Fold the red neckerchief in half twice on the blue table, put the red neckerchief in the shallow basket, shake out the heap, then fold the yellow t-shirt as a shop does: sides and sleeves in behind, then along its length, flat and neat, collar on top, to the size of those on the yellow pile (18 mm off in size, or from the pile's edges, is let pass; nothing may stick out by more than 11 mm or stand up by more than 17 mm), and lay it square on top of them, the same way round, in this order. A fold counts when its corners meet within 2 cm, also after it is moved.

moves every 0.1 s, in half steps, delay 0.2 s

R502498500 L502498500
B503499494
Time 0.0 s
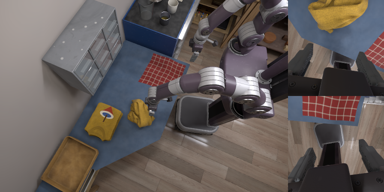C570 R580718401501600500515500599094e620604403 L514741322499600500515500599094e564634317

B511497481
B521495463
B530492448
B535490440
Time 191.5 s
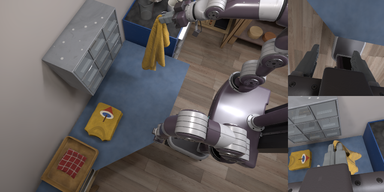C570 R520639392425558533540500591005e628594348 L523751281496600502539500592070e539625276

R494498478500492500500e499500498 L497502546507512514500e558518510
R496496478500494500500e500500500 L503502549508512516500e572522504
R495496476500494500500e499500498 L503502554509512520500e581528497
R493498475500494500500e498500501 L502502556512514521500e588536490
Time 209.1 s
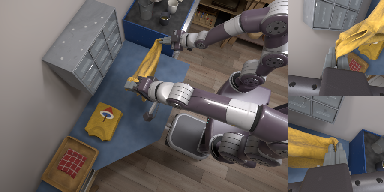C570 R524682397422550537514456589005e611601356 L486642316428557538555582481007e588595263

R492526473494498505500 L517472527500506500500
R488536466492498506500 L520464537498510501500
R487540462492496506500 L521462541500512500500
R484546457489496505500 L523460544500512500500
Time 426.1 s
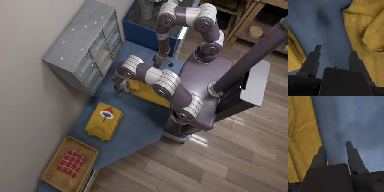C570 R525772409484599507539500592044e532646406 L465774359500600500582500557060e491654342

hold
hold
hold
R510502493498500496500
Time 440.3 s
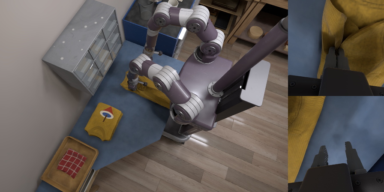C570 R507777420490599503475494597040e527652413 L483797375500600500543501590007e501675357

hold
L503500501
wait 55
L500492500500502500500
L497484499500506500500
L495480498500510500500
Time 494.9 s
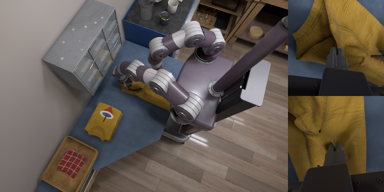C570 R517794378483598504535503593003e522668376 L476787381527596508596473503003e493677350

R500504496 L498504492497498499500
R501504497504502498500 L499504494496496500500
R501504497 L500506496496496502500
R501504497502500499500 L502508499498496501500
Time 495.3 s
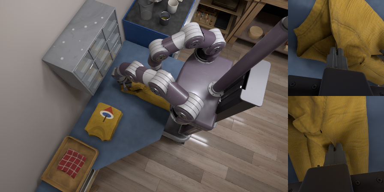C570 R517795377484598506536500593003e522668373 L475788379528596505596472507003e493678350

R501504497502500499500 L503510501497494499500
R501504497504500498500 L502514499497494499500
R502504499 L502514499498494501500
R502502499503500501500 L502514499498496501500
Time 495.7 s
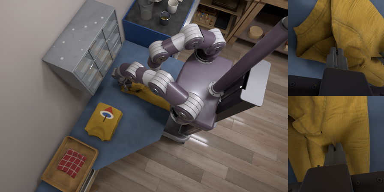C570 R516796377485599508536498593003e521670372 L475791379528596505595472511003e493681350

R502502499 L502510499498496501500
R502502499502500499500 L504508498498496501500
R502500499 L503504501
hold
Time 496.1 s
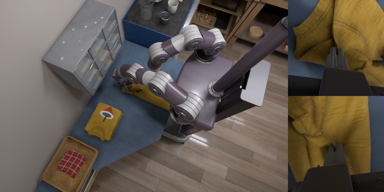C570 R516797377485598510536496593003e521671371 L475793379527596504595473515003e493684350

L502498499
hold
R502498499500500500505
hold
R500498496500500500508
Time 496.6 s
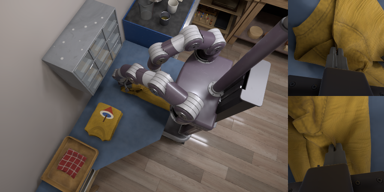C570 R516797377485598510536496593006e521670371 L475794379527596504595473515003e493684350

R499498494
R497498495500500500510
R497496495498500501500
R498496492496500502508
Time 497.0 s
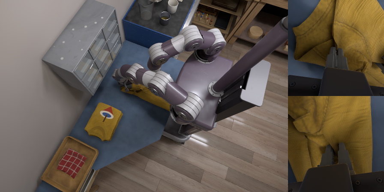C570 R516796376485598509536496593024e521670370 L475794379527596504595473515003e493684350

R498496492496500502500
R499494494495498503500
R501486497495498503500
R503478501495498504503
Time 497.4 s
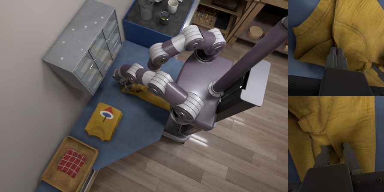C570 R515796374484599507536500593032e522669370 L475794379527596504595473515003e493684350

R504470500495498504500
R505466502495496504500
R506464504498496505500
R505466506498496505500
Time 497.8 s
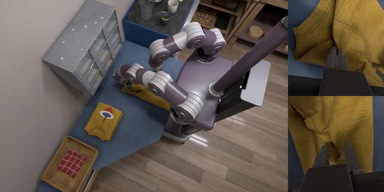C570 R516790374481598503534504594035e523664372 L475794379527596504595473515003e493684350

R509472509500494504500
R512474516503492505503
R518476525503492507500
R522478534505490506500
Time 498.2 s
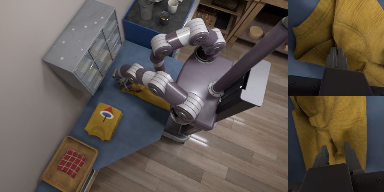C570 R517783377477597502529505595038e524658375 L475794379527596504595473515003e493684350

R526478541505488506500
R531478547505488506500
R532480549505488506500
R530482550505488506503
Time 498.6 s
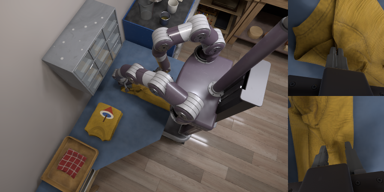C570 R523779385472596503521503598038e525655383 L475794379527596504595473515003e493684350

R529484548505488506500
R527486543505490506500
R524490537504492505500
R518492529504494503500
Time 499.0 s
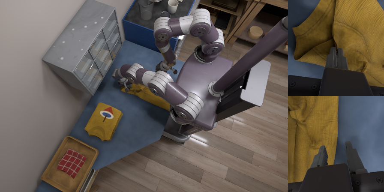C570 R529775396467595503512501599041e527655397 L475794379527596504595473515003e493684350

R512496516
R504498505
hold
hold
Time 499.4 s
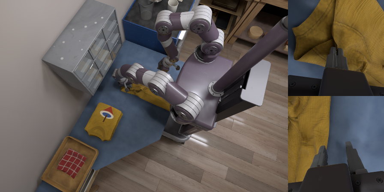C570 R531774400466594503509500600041e529655404 L475794379527596504595473515003e493684350

L502496499497504499500
L502492499494510501500
L501488502493514503500
L501486502493516503500
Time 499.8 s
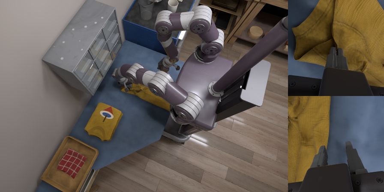C570 R531774400466594503509500600041e529655404 L475793379527596501596473512003e493684351

L503486501490518502500
L503486501490520502500
L503486501491520504500
L502486499491520504500
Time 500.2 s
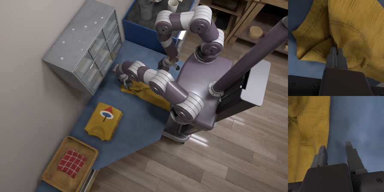C570 R531774400466594503509500600041e529655404 L475790380524597490597476499003e495683354

L502486499491518504500
L502488499491516504500
L501490502494514505500
L502492499495510504500e502492510
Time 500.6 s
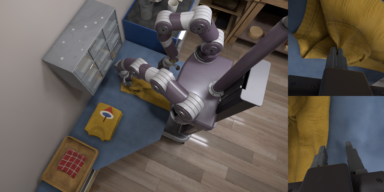C570 R531774400466594503509500600041e529655404 L475788380519596481597479488003e498682357

L502494499498506501500e498492505
hold
hold
hold
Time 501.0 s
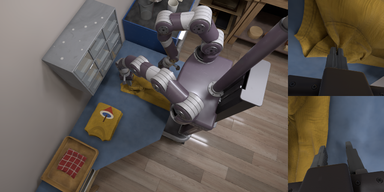C570 R531774400466594503509500600041e529655404 L475787380517596479597479485003e498681359

L502498495496500506500
L502498490491498513500
L502500490488498517500
L500500491488498517500
L500500491489496514500
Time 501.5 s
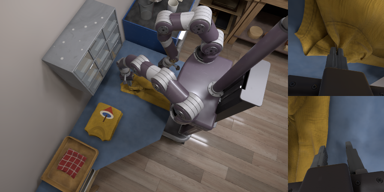C570 R531774400466594503509500600041e529655404 L475787379512596475598485486003e500680360

L501500493492496511500
L502502495496494506500
L504504498499492503500
L503508501500490500500
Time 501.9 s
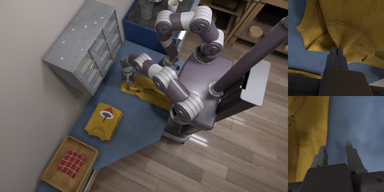C570 R531774400466594503509500600041e529655404 L475787378504595469599493490003e502680362

L503510501500490500500
L503512501500490500500
L504512503500490500500
L504512503500490500500
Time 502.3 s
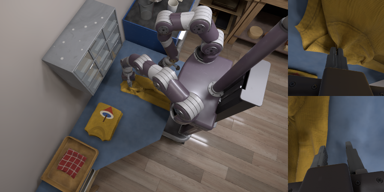C570 R531774400466594503509500600041e529655404 L476790378506595469600493498003e502684362

L505512502501490502500
L504510503503492501500
L504508503502494499500
L503504501500496500500
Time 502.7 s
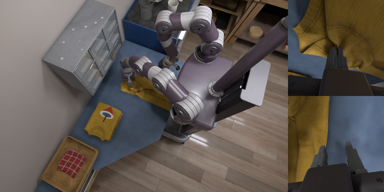C570 R531774400466594503509500600041e529655404 L476793379508595469600493505003e502687361

hold
L501498497
hold
hold
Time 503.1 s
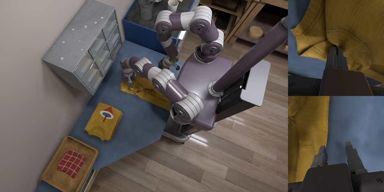C570 R531774400466594503509500600041e529655404 L476794380509595469600493507003e502689361

hold
hold
L501498497
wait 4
L499498498502500499505
L496498497503500501511
L495498498504500500500
L493498499507500501511
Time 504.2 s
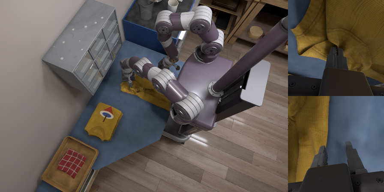C570 R531774400466594503509500600041e529655404 L476793379509595470600493507014e502688361

L490498498507500501500
L490496498507500501507
L494496496509500500500
L495492498512500501500
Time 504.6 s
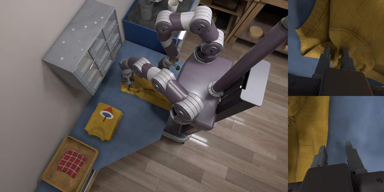C570 R531774400466594503509500600041e529655404 L474793379508596475600493507032e500686359

L496486495511498504500
L497480495511496506504
L500472491512492507500
L502464490512490507500
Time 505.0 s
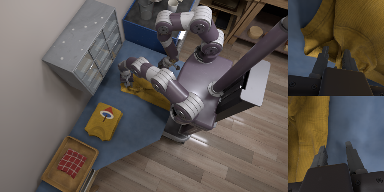C570 R531774400466594503509500600041e529655404 L473792379507598482600495507036e499679358

L501462488512488507500
Re502500499 L498466486510486507500e491450491
L495470480509484505500
L493474470507484501500
